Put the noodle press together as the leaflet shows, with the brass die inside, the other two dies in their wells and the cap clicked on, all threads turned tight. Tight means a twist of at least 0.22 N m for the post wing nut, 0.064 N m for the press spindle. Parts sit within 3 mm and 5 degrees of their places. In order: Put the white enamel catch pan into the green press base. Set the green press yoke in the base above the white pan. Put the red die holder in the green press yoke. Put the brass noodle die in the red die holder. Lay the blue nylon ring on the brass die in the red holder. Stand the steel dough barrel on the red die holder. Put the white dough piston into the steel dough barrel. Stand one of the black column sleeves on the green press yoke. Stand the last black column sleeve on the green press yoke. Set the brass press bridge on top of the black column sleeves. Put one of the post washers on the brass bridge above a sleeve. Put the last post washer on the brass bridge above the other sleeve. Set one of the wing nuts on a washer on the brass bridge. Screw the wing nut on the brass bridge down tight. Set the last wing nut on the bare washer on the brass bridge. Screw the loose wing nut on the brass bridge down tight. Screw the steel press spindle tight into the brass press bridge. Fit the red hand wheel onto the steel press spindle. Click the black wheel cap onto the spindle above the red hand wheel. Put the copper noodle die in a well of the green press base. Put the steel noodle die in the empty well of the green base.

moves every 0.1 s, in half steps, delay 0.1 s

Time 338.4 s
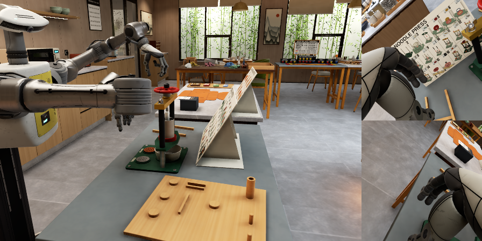C517 R436592535499600502520498598065t512510634i526591636m507592635r489543571e467537427 L469541584500600500402500522049t513482634i525417636m507416635r489457571e382516643

hold
hold
hold
hold
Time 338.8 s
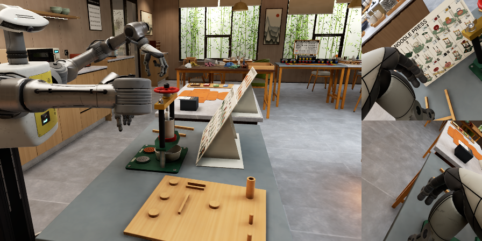C517 R436592535499600502520498598065t512510634i526591636m507592635r489543571e467537427 L469541584500600500402500522049t513482634i525417636m507416635r489457571e382516643

hold
hold
hold
hold
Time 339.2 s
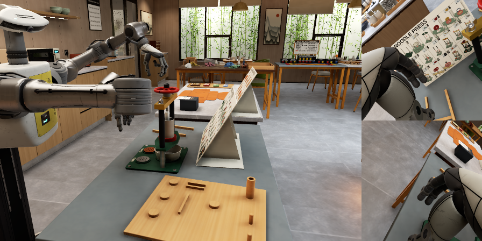C517 R436592535499600502520498598065t512510634i526591636m507592635r489543571e467537427 L469541584500600500402500522049t513482634i525417636m507416635r489457571e382516643

done
